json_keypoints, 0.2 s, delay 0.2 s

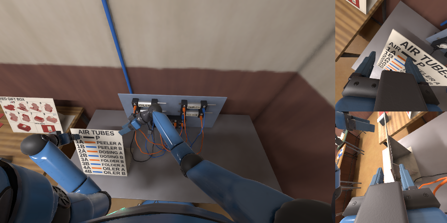R 475 272 1078, -24 82 -51, 90 -1 -44, 44. L 394 539 1093, 49 23 -84, 42 -91 -1, 80. Base. Camera 106 4 1722, 62 3 -78, 4 -100 0
{"right": {"points": [504.6, 173.1, 1139.6, 446.5, 272.2, 1092.2, 504.0, 271.6, 1063.8]}, "left": {"points": [335.9, 511.1, 1193.6, 415.5, 493.9, 1092.4, 373.5, 584.1, 1092.9]}, "base": [0.0, 0.0, 0.000]}

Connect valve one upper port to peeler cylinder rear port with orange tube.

{"right": {"points": [496.5, 191.3, 1127.9, 438.3, 290.4, 1080.5, 495.9, 289.8, 1052.1]}, "left": {"points": [335.8, 510.9, 1193.7, 415.5, 493.8, 1092.5, 373.4, 584.0, 1093.1]}}
